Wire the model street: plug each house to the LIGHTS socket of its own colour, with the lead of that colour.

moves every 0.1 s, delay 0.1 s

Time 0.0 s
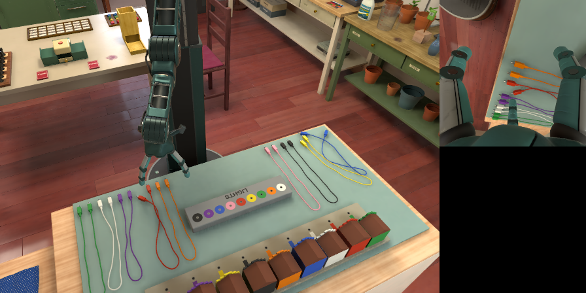C544 R452696423500600500523500403148t500416653i573542653m427542653e457615468

hold
R503500500500498500500t500506500i495497500m505497500
R508500501501496501500t500512500i490494500m510494500
R513500502502491503500t500511500i490494500m510494500
R518501501501485505500t500509500i491495500m509495500
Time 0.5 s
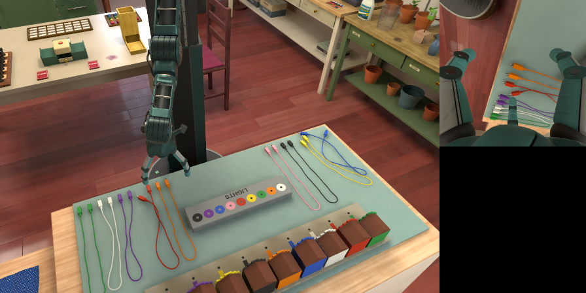C544 R454697424499600501527501404134t500425653i565538653m435538653e459615468

R522502500500479506500t500506500i491495500m509495500
R524504500499474506500t500505500i491495500m509495500
R526505499497472505500t500505500i491495500m509495500
R527505500496472503500t500507500i491495500m509495500
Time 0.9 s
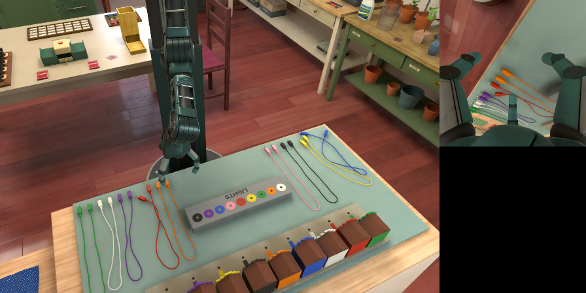C544 R463698423491600498557504418112t500433653i555532653m445532653e468618470

R530503503494472503500t500508500i491495500m509495500
R534500507492472504500t500508500i490494500m510494500
R539496512490473505500t500508500i490494500m510494500
R544491516490474505500t500508500i490494500m510494500
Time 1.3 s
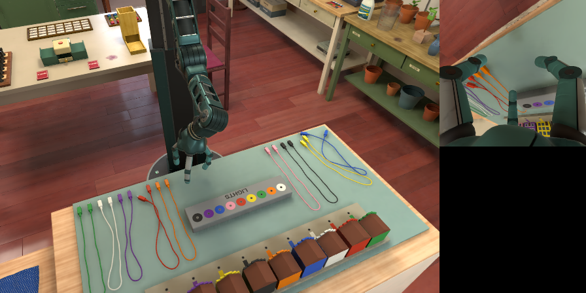C544 R476698425489598485585502447089t500442653i544525653m456525653e476630484

R546488518490475505500t500508500i490494500m510494500
R547486519490477506500t500509500i489494500m511494500
R547486520491479507500t500512500i489494500m511494500
R547486520492481507500t500512500i489493500m511493500
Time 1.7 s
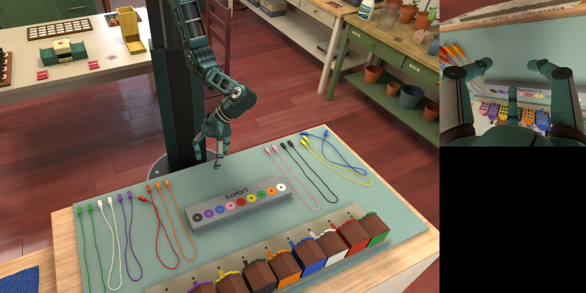C544 R496693433489594467598504480063t500453653i532518653m468518653e482639501

R547486520494482508500t500513500i489493500m511493500
R547486519494483508500t500513499i494497499m506497499
R547486518495483508500t500513499i494497499m506497499
R548487518495483509500t500512500
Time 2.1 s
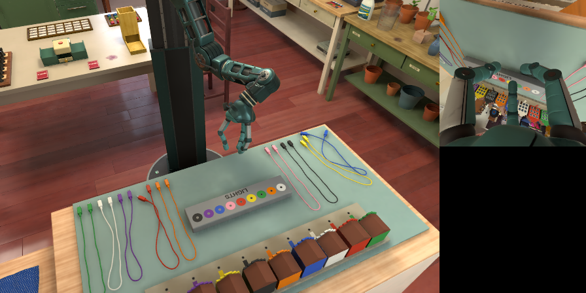C544 R516687441489589455599515505036t500469653i521512653m479512653e489641510

R547488518495483508500t500508497i487492494m513492494
R545489517495482507500t500501500i499499500m501499500
R536492512496485504500t500502500i499499500m501499500
R524495507498491501500t500513495i488493493m512493493
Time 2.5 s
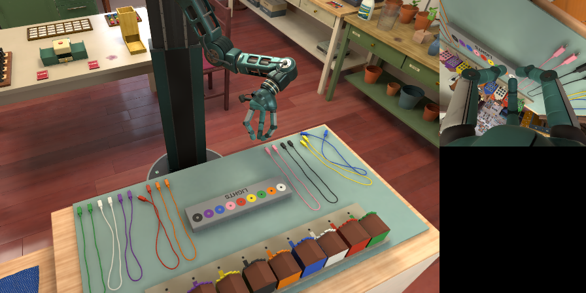C544 R535682448491584446592527528019t500478651i514508650m486508650e498638515

R512498503499496500500t500500501i503502502m497502502
R504499501t500503499i497498499m503498499
R501500500t500494504i509505505m491505505
hold
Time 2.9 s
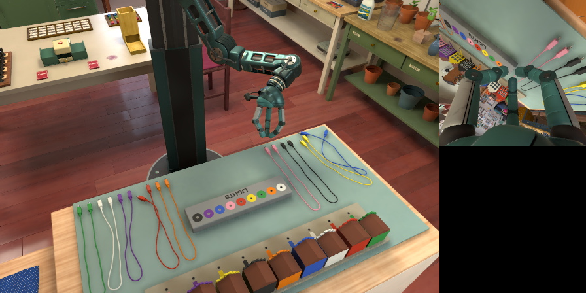C544 R540681449494583444590528532013t500483651i512507650m488507650e500637517

Rt500497501
Rt500499500 B500500496
B500500485
B500500468
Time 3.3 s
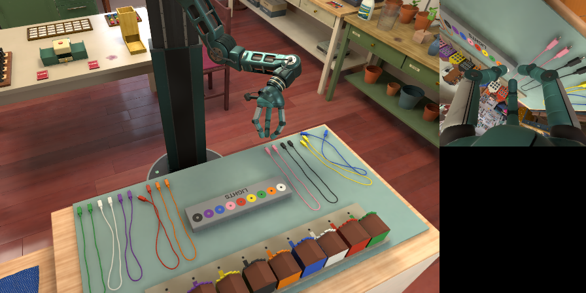C544 R539681449494583444591528532023t500480652i517510653m483510653e500637517

R498500499 B500500453
B500500441
R498500499 B500500433
B500500427
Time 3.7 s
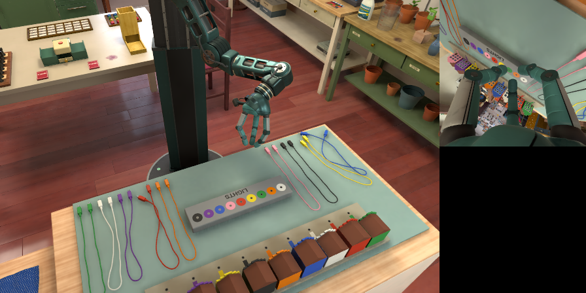C544 R523681438486583446594528518023t500480652i517510653m483510653e495637511

R499500500 B500500426
B500500429
B500500436
B500500444
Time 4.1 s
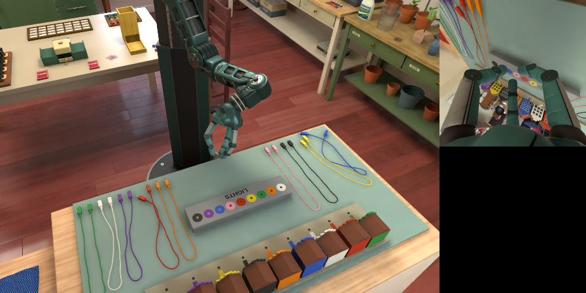C544 R496681426475583450596528498023t500480652i517510653m483510653e484638504

R501500500 B500500456
B500500472
B501500488
R502500501 B506500498
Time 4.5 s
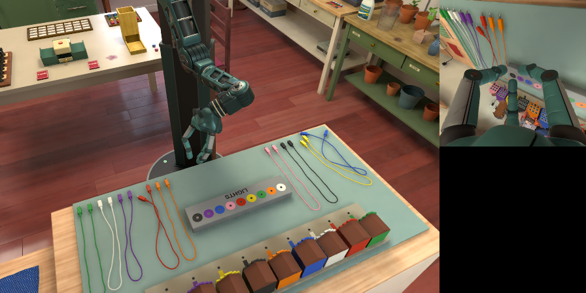C544 R480681422469583453595528487023t500480652i517510653m483510653e477637500

B518500501
B532500501
B545500501
R498503494 B555500501
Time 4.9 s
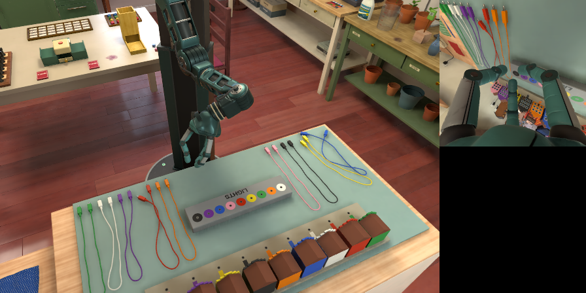C544 R479680415469582453595528487023t500480652i517510653m483510653e475637494

B561500501
B563500501
B562500501
B557500501
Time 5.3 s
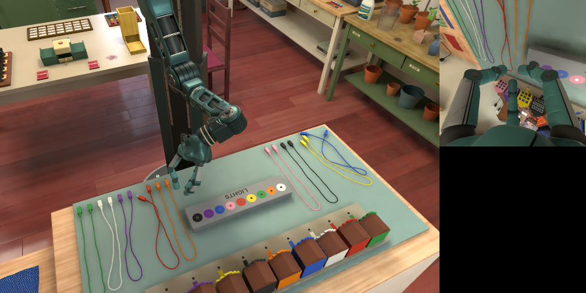C544 R473681388469583453595528488023t500480652i517510653m483510653e469637470

B549500501
B538500501
B525500500
B512500501
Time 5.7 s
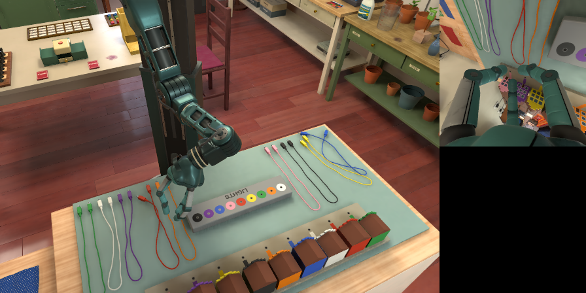C544 R469681369469583453595528488023t500480652i517510653m483510653e464637449

B502500509
B499500526
B499500544
R502500500 B500500556
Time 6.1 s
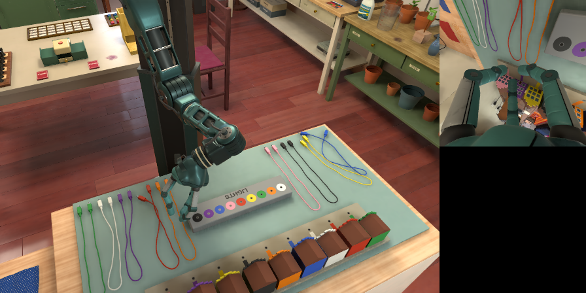C544 R475680370472583452596528492023t500480652i517510653m483510653e465637447

B500500559
B501500552
B500500537
R499499501 B500500517
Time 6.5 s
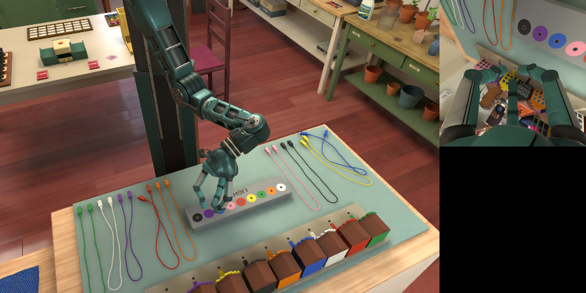C544 R496681377479583448596528507023t500480652i517510653m483510653e474637452

R498500500
hold
R498501498
hold
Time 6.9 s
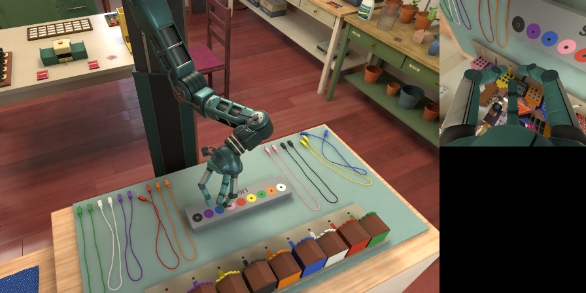C544 R498681378480583447596528509023t500480652i517510653m483510653e476637453

hold
hold
R500499501
hold
